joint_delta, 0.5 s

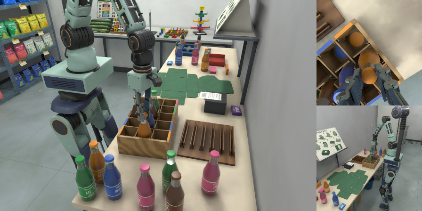R joints 26 23 0 124 0 34 -6, 379 -176 184, -1 0 -100, -34 -94 0, 26. Torso joints 443. Base. Camera 617 -853 655, -22 83 -52, 97 26 0

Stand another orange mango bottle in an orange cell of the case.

R499498500501500500501521 B500500500
